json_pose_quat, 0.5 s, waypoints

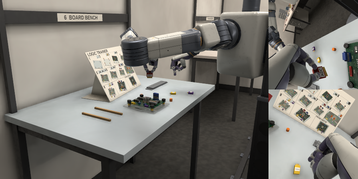R 457 9 127, 4 20 -98, 90 42 12, 0, tips 21 44 80, 17 47 124, 6 44 74, -10 40 66, -23 39 60. L 441 227 176, 33 -29 -90, 64 77 -2, 3, tips 15 -33 124, 16 -56 125, 7 -45 63, -10 -43 56, -22 -42 50. Base. Camera -503 1125 433, 74 -62 -27, -64 -77 0
{"right": {"position": [0.457, 0.009, 0.127], "rotation": [0.038, -0.532, -0.841, -0.096], "gripper": 0.000, "thumb": [0.021, 0.044, 0.080], "index": [0.017, 0.047, 0.124], "middle": [0.006, 0.044, 0.074], "ring": [-0.010, 0.040, 0.066], "little": [-0.023, 0.039, 0.060]}, "left": {"position": [0.441, 0.227, 0.176], "rotation": [0.208, 0.330, 0.917, -0.084], "gripper": 0.003, "thumb": [0.015, -0.033, 0.124], "index": [0.016, -0.056, 0.125], "middle": [0.007, -0.045, 0.063], "ring": [-0.010, -0.043, 0.056], "little": [-0.022, -0.042, 0.050]}, "base": [0.000, 0.000, 0.000]}

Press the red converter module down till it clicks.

{"right": {"position": [0.451, 0.158, 0.110], "rotation": [0.074, -0.434, -0.887, -0.141], "index": [0.017, 0.048, 0.125], "middle": [0.006, 0.044, 0.075], "ring": [-0.010, 0.040, 0.067], "little": [-0.023, 0.038, 0.060]}, "left": {"position": [0.439, 0.255, 0.120], "rotation": [0.267, 0.498, 0.807, -0.174], "gripper": 0.000, "thumb": [0.016, -0.041, 0.121], "index": [0.018, -0.049, 0.122]}}
